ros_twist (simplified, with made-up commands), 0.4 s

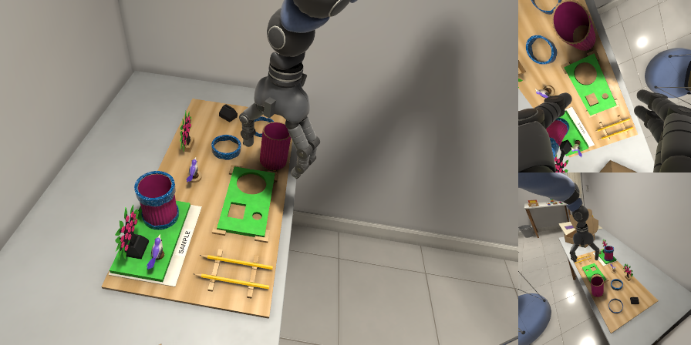R 771 -118 946, -1 1 -100, -99 12 1, 110, tips 0 -68 177, 15 65 178, -15 65 178. Base. Camera 569 408 1469, 28 -63 -72, -88 -47 7

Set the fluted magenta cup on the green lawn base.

twist: {linear: {x: 0.088, y: -0.239, z: -0.048}, angular: {x: 0.01, y: 0.00, z: 0.82}}
gripper: {position: 0.112}
thumb: {thumb_x: 0.000, thumb_y: -0.020, thumb_z: -0.003}
index: {index_x: 0.000, index_y: 0.021, index_z: -0.002}
middle: {middle_x: 0.000, middle_y: 0.021, middle_z: -0.002}
cmd_vel: {linear: {x: 0.000, y: 0.000}, angular: {z: 0.000}}
